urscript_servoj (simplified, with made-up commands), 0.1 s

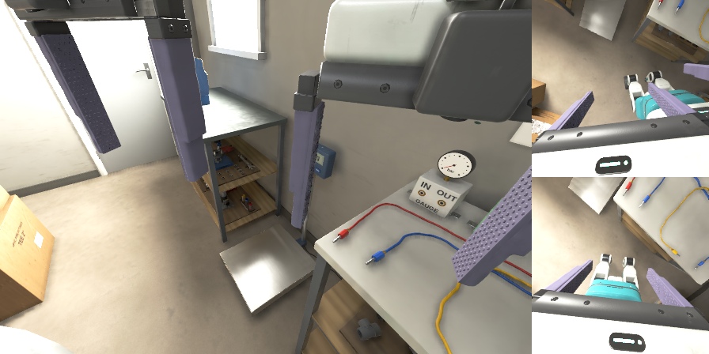R joints 135 13 -88 95 -45 97 -95, 307 0 316, 0 0 -100, 0 -100 0, 128. L joints -1 137 43 109 -31 101 -135, 283 245 358, 0 0 -100, 0 -100 0, 128. Torso joints 363. Base. Head 25 35. Camera 152 37 469, 74 34 -58, 42 -91 0
right: servoj([2.3539, 0.2339, -1.5401, 1.6576, -0.7881, 1.6956, -1.6534])
right: rq_move(0)
left: servoj([-0.0166, 2.3843, 0.7541, 1.9060, -0.5492, 1.7649, -2.3523])
left: rq_move(0)
set_torso([0.363])
set_base([0.000, 0.000, 0.0000])
set_head([0.4347, 0.6126])

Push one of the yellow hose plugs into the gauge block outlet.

right: servoj([2.3600, 0.2348, -1.5359, 1.6654, -0.7840, 1.6941, -1.6456])
left: servoj([-0.0057, 2.3798, 0.7557, 1.9133, -0.5456, 1.7680, -2.3470])
set_base([0.017, 0.000, 0.0004])
